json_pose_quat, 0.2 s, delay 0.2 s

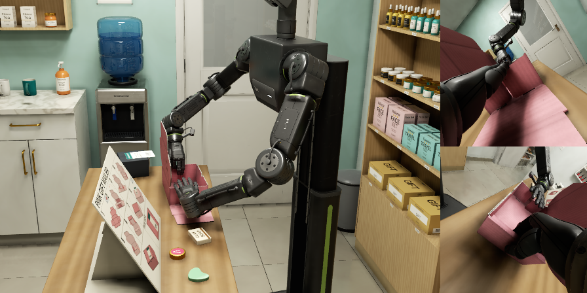R 370 -209 44, -1 -3 -100, 10 99 -3, 8, tips 12 26 104, 17 46 104, 3 46 102, -9 36 45, -19 36 43. L 383 0 12, -17 -59 -79, 0 80 -60, 23, tips 38 -89 62, 23 -121 81, 4 -129 86, -15 -122 82, -32 -103 72. Base. Camera 803 1560 768, -30 -90 -32, -95 32 1
{"right": {"position": [0.370, -0.209, 0.044], "rotation": [0.006, -0.049, -0.999, 0.017], "gripper": 0.008, "thumb": [0.012, 0.026, 0.104], "index": [0.017, 0.046, 0.104], "middle": [0.003, 0.046, 0.102], "ring": [-0.009, 0.036, 0.045], "little": [-0.019, 0.036, 0.043]}, "left": {"position": [0.383, 0.000, 0.012], "rotation": [0.081, -0.029, -0.945, 0.316], "gripper": 0.023, "thumb": [0.038, -0.089, 0.062], "index": [0.023, -0.121, 0.081], "middle": [0.004, -0.129, 0.086], "ring": [-0.015, -0.122, 0.082], "little": [-0.032, -0.103, 0.072]}, "base": [0.000, 0.000, 0.000]}

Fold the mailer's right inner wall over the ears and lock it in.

{"right": {"position": [0.369, -0.216, 0.035], "rotation": [0.010, -0.051, -0.999, 0.005], "gripper": 0.009, "index": [0.018, 0.047, 0.104], "middle": [0.004, 0.047, 0.102], "little": [-0.018, 0.036, 0.043]}, "left": {"position": [0.380, 0.000, -0.002], "rotation": [0.084, -0.026, -0.947, 0.308], "gripper": 0.029, "thumb": [0.049, -0.083, 0.067], "little": [-0.036, -0.097, 0.077]}}
